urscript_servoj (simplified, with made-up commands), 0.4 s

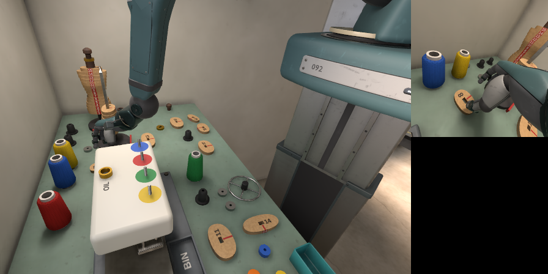R joints 60 78 92 -37 27, 381 -496 60, 34 -4 -94, 15 -98 10, 35, tips 15 12 124, 15 81 125, 6 43 74. Torso joints 867. Base. Camera 514 99 478, -59 -60 -54, -74 67 7
servoj([1.0454, 1.3673, 1.6040, -0.6393, 0.4764])
rq_move(162)
set_thumb([0.015, 0.012, 0.124])
set_index([0.015, 0.081, 0.125])
set_middle([0.006, 0.043, 0.074])
set_torso([0.867])
set_base([0.000, 0.000, 0.0000])

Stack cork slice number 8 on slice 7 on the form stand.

servoj([1.0292, 1.4332, 1.5596, -0.6338, 0.7212])
rq_move(161)
set_middle([0.006, 0.044, 0.073])
set_base([0.000, 0.000, -0.0002])
